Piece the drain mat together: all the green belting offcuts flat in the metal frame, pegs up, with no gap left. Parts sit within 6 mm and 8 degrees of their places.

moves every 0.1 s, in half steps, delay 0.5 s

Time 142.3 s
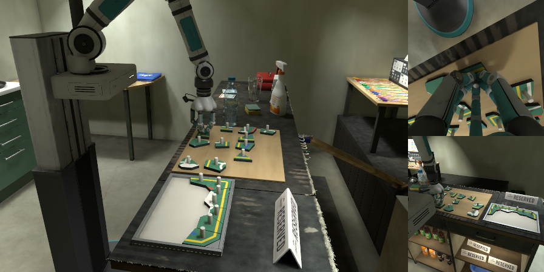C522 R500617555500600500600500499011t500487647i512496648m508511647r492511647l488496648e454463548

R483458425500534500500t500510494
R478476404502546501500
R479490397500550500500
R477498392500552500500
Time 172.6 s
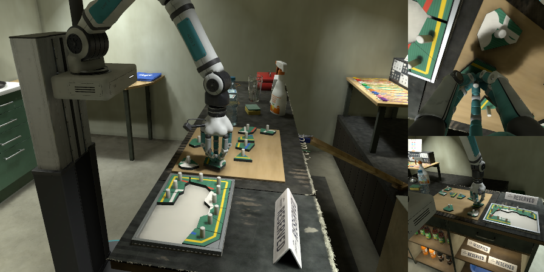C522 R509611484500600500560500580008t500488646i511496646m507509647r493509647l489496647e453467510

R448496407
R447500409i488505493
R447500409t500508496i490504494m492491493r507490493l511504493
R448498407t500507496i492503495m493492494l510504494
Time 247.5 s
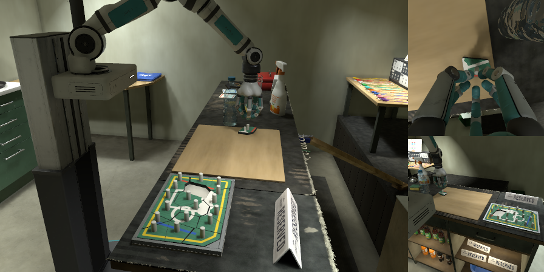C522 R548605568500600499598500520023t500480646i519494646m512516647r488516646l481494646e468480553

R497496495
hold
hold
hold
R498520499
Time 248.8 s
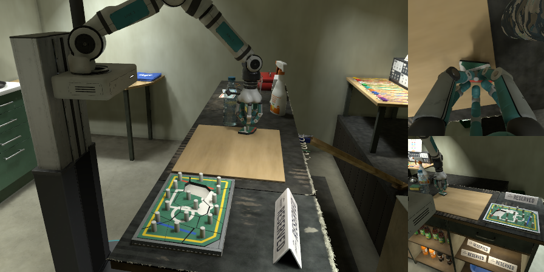C522 R548614567500600500598500520017t500483646i516495647m510514647r490514647l483495647e471486553

Rt500514491i480507485m487482485r513482485l520507486
R498494499i480506486
R498482499t500516490i477507483m486480483r515480483l522508484
R497468497t500518488i475508481m485478480r516479480l524508481
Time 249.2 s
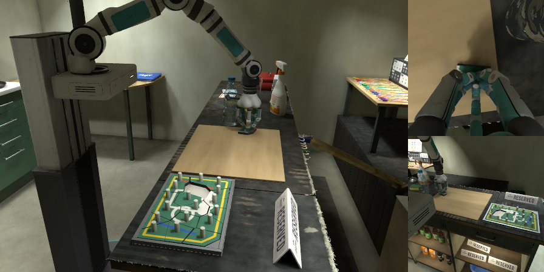C522 R548617568500600500598500520010t500487646i512496647m508510647r492511647l487496647e472487553

R495450490500498500500i475508480m484478479r516478479l525509480
R489438480500494500500t500518487i474508480r517478479
R478442455500486500500t500519487i473509479m484477479l526509480
R467458431502478501500t500519486i473509478m483476478r517477478l526509479
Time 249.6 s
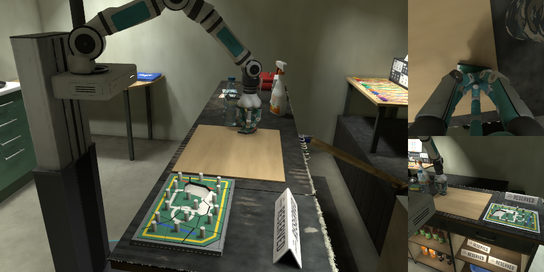C522 R548617568500600500598500520007t500488645i511497645m506509646r493509645l489496645e472487553

R462476416502470501500t500520486i472509477m483475477r518476477l527509478
R460490409500466500500m483475476r518476476
R457496409500466500500t500521485i471509476m482475475r519475475l528510477
R457498409500466500500
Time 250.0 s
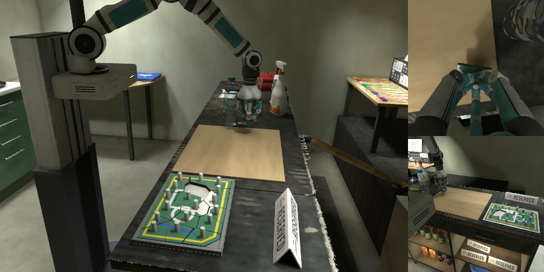C522 R546605563500600500597500525006t500489645i510497645m506509645r493509645l489496645e467478550

R457498409500464500500
R457498409499464502500
R460496409497464500500
R460496409498464499500
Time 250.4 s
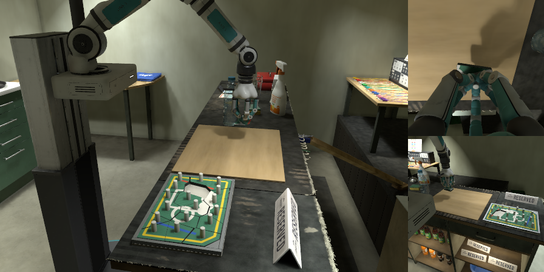C522 R538602544500600500588500547006t500489645i510497645m506509645r493509645l489496645e462470541

R457498409500466500500
R457498409499466502500
R457498409499464502500
R458498411500464500500
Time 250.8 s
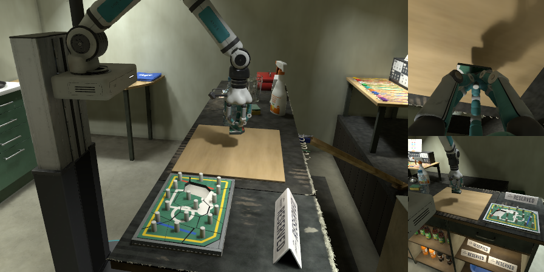C522 R530602527500600500575500566006t500489645i510497645m506509645r493509645l490496645e459467534

R457498409500464500500
R460498409498464499500
R458498411498464499500
R458498411499464502500
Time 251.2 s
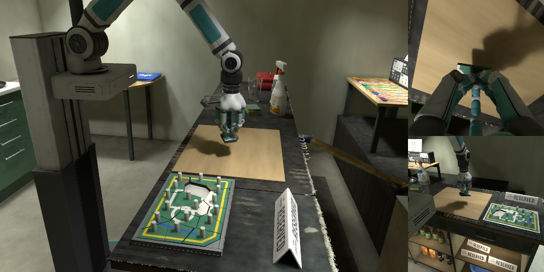C522 R521602505500600500552500586006t500489645i510497645m506509645r493509645l490496645e454464523

R458498411499466502500
R458498411500466500500
R458498411500464500500
R457498412498464499500
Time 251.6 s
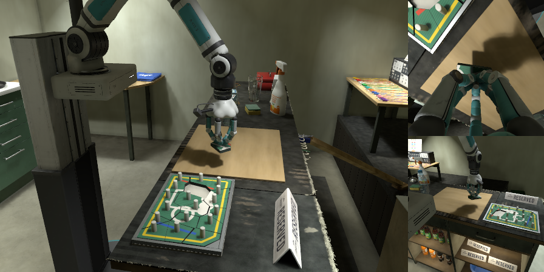C522 R512602486500600500527500596006t500489645i510497645m506509645r493509645l490496645e450463513

R457504412497470500500
R460512415499476502500
R467530431500484500500
R475546452500492500500
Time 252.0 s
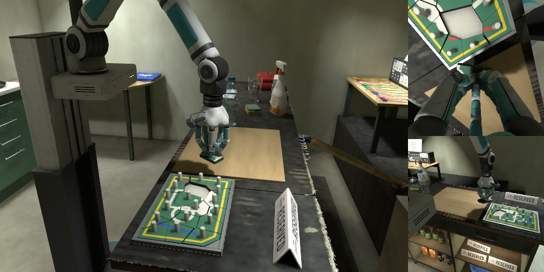C522 R504602466500600501501499600006t500489645i510497645m506509645r493509645l490496645e446464504

R487544475
R494532492
R497514500
R497504503
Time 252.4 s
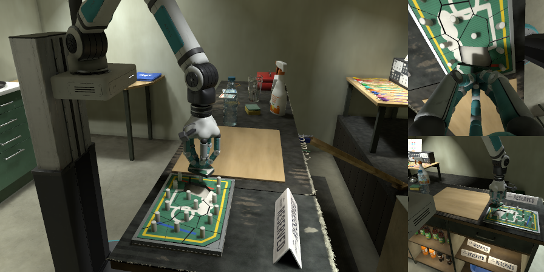C522 R496606448500600501483499598006t500489645i510497645m506509645r493509645l490496645e444468494

R499498502498500499500
hold
hold
hold
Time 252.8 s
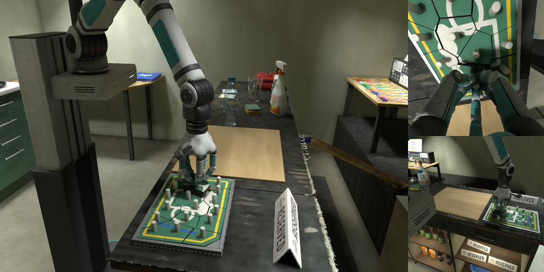C522 R494613445500600501482499598006t500489645i510497645m506509645r493509645l490496645e445473490

hold
R499496504m483474475r519476475l527509478
hold
R499498504
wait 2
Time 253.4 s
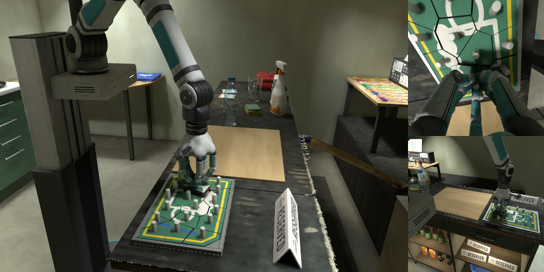C522 R494613445500600500482500598006t500489645i510497645m506509645r493509645l490496645e445473490

hold
R497504500500494500500
R497512500500490500500
R499514502500492500500
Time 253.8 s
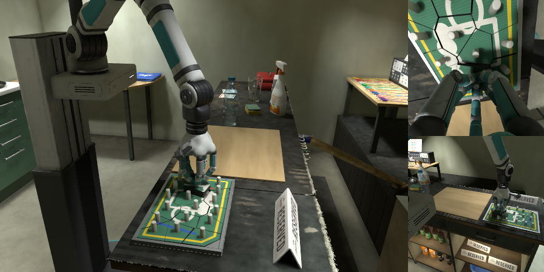C522 R494613445500600500482500598006t500489645i510497645m506509645r494509645l490496645e446473490

R499512502
R499510502
R497508500
R497506500
R497502503
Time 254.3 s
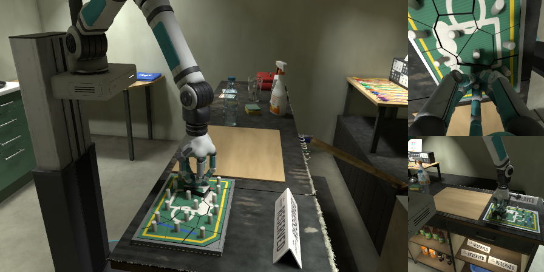C522 R494615445500600500477500597006t500489645i510497645m506509645r494509645l490496645e446475490

R497500503
hold
hold
hold
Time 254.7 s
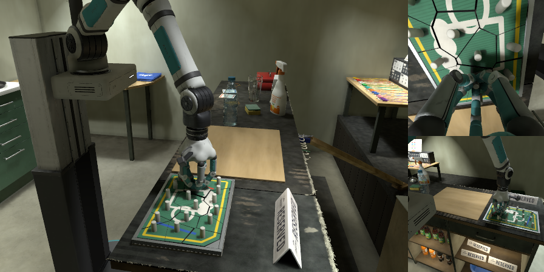C522 R494618445500600500476500597006t500489645i510497645m506509645r494509645l490496645e447476489

Rt500511493i484505489m490486489r511486489l515505490
Rt500499500i499500500m500499500r500499500l501500500
Ri501500500m500501500r500501500l499500500
Rr500501500
Rt500500499i500500499m500500499r500500499l500500499
Rt500500499i500500499m500500499r500500499l500500499
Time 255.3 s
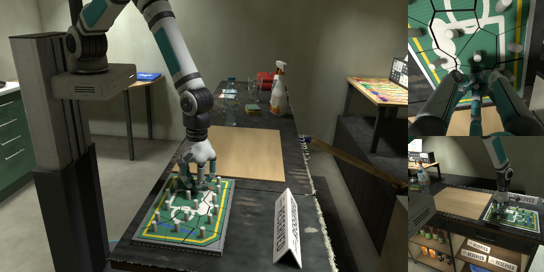C522 R494618445500600500476500597006t500489645i510497645m506509645r494509645l490496645e447476489

R499498502t500496499i503499499m502503499r498503499l497499499
Ri504499499m503503499l496499499
Rt500497500i503499500l497499500
Rt500498501i503499501m502503501r498503501l497499501
Rt500498502i503499502l498499502
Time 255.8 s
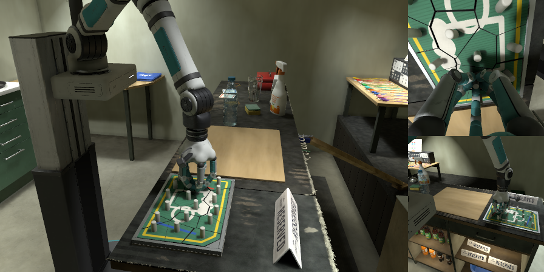C522 R494618445500600500476500597011t500486645i513496645m508511646r492511646l487495645e447476489

Rm501502502l498500502
Rr499502501l498500501
Rt500499501m501501501
R499490502t500499500
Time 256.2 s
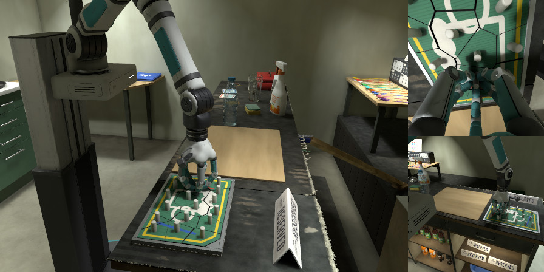C522 R494618445500600500476500597020t500482645i517495645m511514645r490514645l483494645e447476489

R499478502
R500456500t500497500i504499500m502503500r498503500l497499500
R501428498500502500500t500493500i507498500m504506500r496506500l493498500
R509408492500504500500t500490500i510497500m506508500r494508500l490497500
R520400483500508500500
R534402474500512500500t500496500
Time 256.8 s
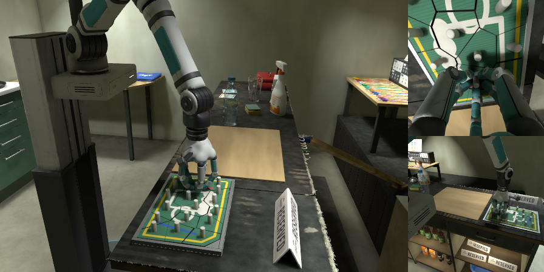C522 R495616445500600500476500597023t500480646i518494646m512516647r489516646l481494646e447475490

R543406466500516500500
R547410461500516500500
R548412460500516500500
R547416461500516500500
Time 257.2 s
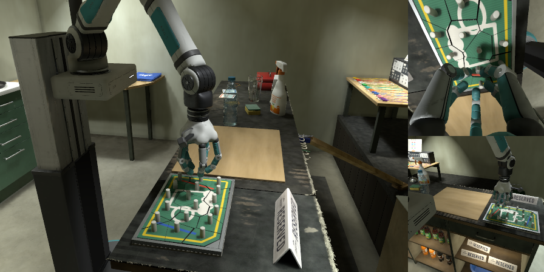C522 R497598443500600500480500598040t500471646i526492646m516522647r484523646l473492646e442467494

R544420464500514500500
R535434472500512500500
R521454482500508500500
R511476491500506500500
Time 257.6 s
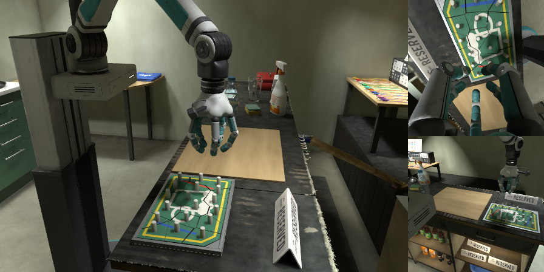C522 R506581436500600500490500599044t500470647i529491646m518524647r483524646l471491646e441465495

R503490497
R499496502
hold
hold
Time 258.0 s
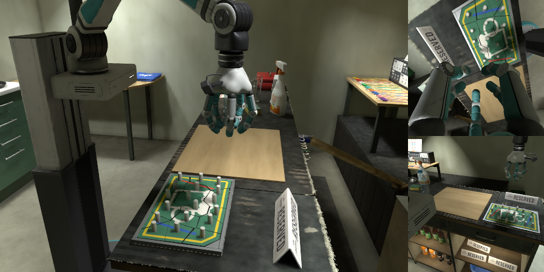C522 R515565429500600500500500600044t500470647i529491646m518524647r483524646l471491646e444469493

hold
hold
hold
hold
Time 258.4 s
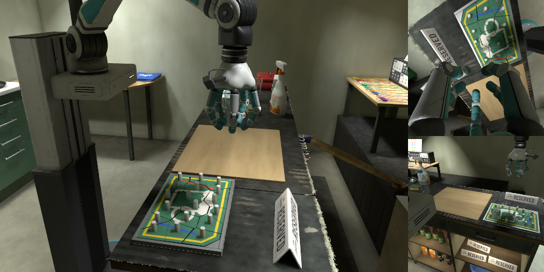C522 R516564428500600500502500600044t500470647i529491646m518524647r483524646l471491646e444469493

hold
hold
hold
hold
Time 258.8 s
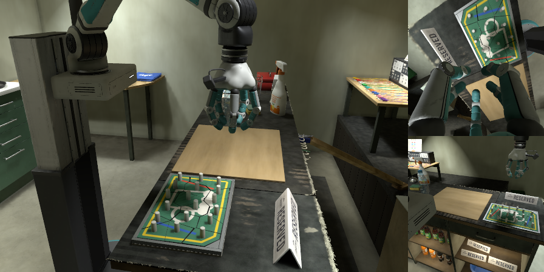C522 R516564428500600500502500600044t500470647i529491646m518524647r483524646l471491646e444469493

hold
hold
hold
hold
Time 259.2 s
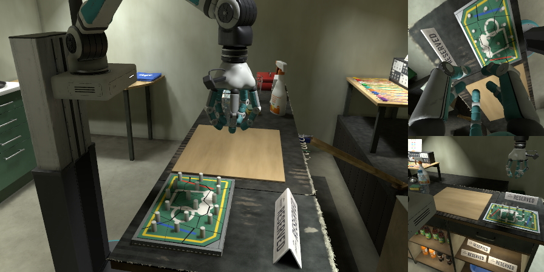C522 R516564428500600500502500600044t500470647i529491646m518524647r483524646l471491646e444469493

done
